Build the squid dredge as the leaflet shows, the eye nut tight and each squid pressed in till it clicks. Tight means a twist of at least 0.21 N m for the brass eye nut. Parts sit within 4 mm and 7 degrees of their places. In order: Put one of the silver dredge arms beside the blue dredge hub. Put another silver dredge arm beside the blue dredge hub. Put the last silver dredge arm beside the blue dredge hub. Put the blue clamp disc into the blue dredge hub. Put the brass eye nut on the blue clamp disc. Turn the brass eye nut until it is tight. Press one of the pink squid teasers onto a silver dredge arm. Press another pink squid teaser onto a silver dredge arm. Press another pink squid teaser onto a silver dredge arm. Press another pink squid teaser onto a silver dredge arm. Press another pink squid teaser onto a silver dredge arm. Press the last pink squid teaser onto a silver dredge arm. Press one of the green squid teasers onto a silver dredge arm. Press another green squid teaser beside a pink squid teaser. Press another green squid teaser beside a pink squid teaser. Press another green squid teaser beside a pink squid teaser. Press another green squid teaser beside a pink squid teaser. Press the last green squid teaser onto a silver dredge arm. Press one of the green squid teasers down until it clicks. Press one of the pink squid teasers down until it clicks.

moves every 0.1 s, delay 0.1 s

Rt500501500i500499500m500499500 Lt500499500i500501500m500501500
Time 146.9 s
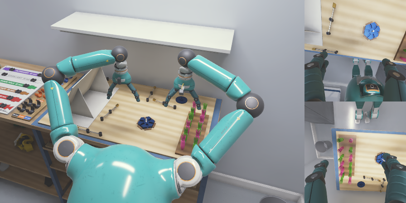C538 R535677471500600499403500522126t500425646i512574647m488574647e588641424 L465684497500600500597500478126t500575645i512426647m488426647e395642476

Rt500509500i500491500m500491500 L496498498501498500500t500491500i500509500m500509500
R500499500t500512500i500488500m500488500 L489494496503496499500t500488500i500512500m500512500
Rt500511500i500489500m500489500 L481490493506493498500t500489500i500511500m500511500
Rt500508499i500490499m500490499 L474487490508490498500t500491500i500511500m500511500
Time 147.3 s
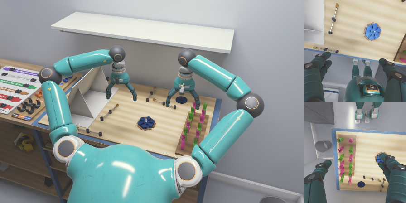C538 R535677471500600499403500522112t500435646i512564647m488564647e588641424 L462683496501600503598500482112t500566646i512436647m488436647e392642475

Rt500507500i500489500m500489500 L467483487509488497500t500493500i500511500m500511500
Rt500506500i500489500m500489500 L461480485510486495500t500494500i500511500m500511500e461509480
Rt500506500i500488500m500488500 L457478483511484494500t500494500i500511500m500511500e460516480
Rt500507500i500489500m500489500 L456478483512483494500t500494500i500511500m500511500e464517480
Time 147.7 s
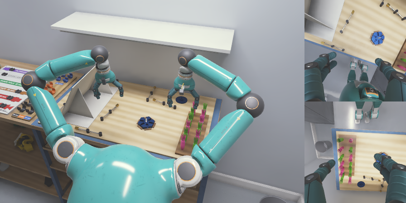C538 R535676471500600499403500522091t500443646i512551647m488551647e588641424 L447675490505598519600494501091t500557646i512448647m488448647e377643467

Rt500508500i500489500m500489500 L460480485511485494500t500493500i500511500m500511500e468516480
Rt500508500i500488500m500488500 L466482487509488494500t500492500i500511500m500511500e475514482
Rt500508500i500488500m500488500 L472486489507490495500t500491500i500512500m500512500e481512485
Rt500509500i500490500m500490500 L479490492505492497500t500491500i500512500m500512500e486508487
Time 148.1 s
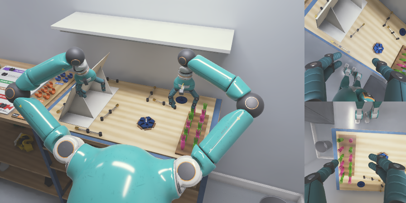C538 R535677471500600499403500522069t500452646i512538647m488538647e588641424 L430666484509593536596483520071t500549646i512461647m488461647e363651457

Rt500509500i500495500m500495500 L487493496503495498500t500491500i500512500m500512500
Rt500510500i500497500m500497500 Lt500491500i500506500m500506500
Lt500489500i500506500m500506500
Rt500512498i500489498m500489498 Lt500488500i500504500m500504500
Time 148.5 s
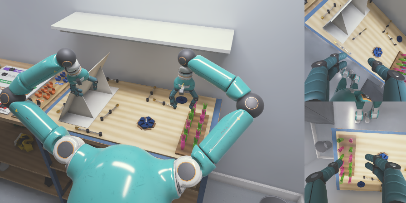C538 R535676471500600499403500522052t500462646i512531647m488531647e588641424 L425664482509591540594479526048t500538646i512472647m488472647e358653453

Rt500504500i500499500m500499500 Lt500494499i500502499m500502499
Rt500512497i500492498m500492498 Lt500487496i500512497m500512497
Rt500500501i500504501m500504501 Lt500495500i500501500m500501500
Lt500486497i500509498m500509498 B501502503
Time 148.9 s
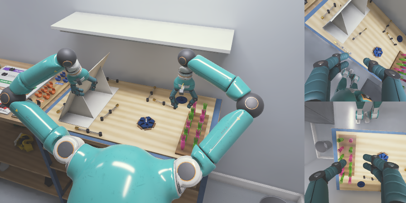C538 R535676471500600499403500522036t500472644i512525646m488525646e588641424 L425664483509591540595480525029t500525644i512479646m488479646e359653454

Rt500496501i500505501m500505501 Lt500476491i500517494m500517494 B503508511
Lt500502501i500497501m500497501 B506516520
L497501501 B508524529
Li500487504m500487504 B509529536
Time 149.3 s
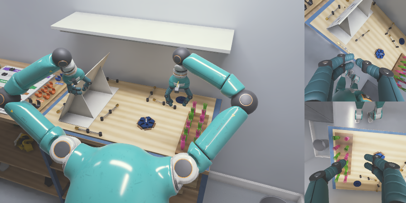C538 R528676476500600500402500518043t500469645i512529647m488529647e584641429 L418664483507591540593480529010t500513642i512486644m488486644e354653452

B510531539
B510531539
B510529535
B508524530
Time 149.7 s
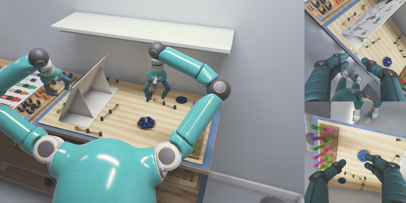C538 R503677489500600499400500507043t500469645i512530647m488530647e566641449 L393664483503591541589480540030t500524645i512477647m488477647e334653445

B506517522
B503509512
B502504506
B504507510
